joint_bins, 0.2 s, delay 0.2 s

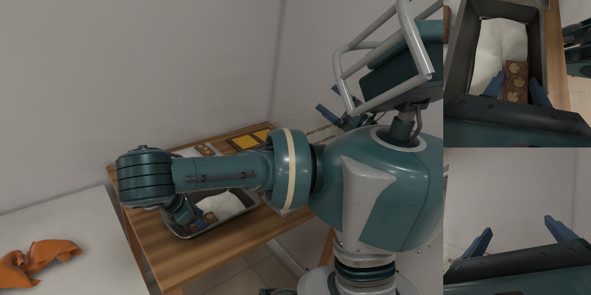R joints 13 -2 -15 130 -110 41 -57, 417 4 321, 45 77 45, 75 -60 28, 110. L joints 59 132 -104 125 -40 49 -112, 150 404 27, 27 -57 -77, -91 -41 -1, 54. Torso joints 382. Base. Camera -475 356 678, 85 0 -53, 1 -100 2

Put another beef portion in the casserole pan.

128 128 128 128 128 128 128 255 125 141 149 132 137 140 139 152 128 128 128 128
